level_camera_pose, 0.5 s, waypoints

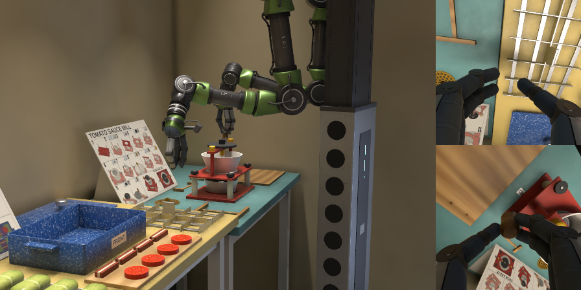R 29 314 2323, 3 100 -5, 49 -6 -87, 16, tips 0 -17 145, 12 16 147, -12 15 146. L -131 343 1765, 0 100 0, -32 0 -95, 23, tips 0 20 145, 12 -20 146, -12 -20 146. Base. Camera 536, 0 16 99, 100 0 0
R507578831503600495549494413016t500500500i500500500m500500500 L467586691500600500468500405023t500500500i500500500m500500500 B500500500

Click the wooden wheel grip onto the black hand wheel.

R507565802504600494549493413001t500515494i500488495m500490496 Li500499500
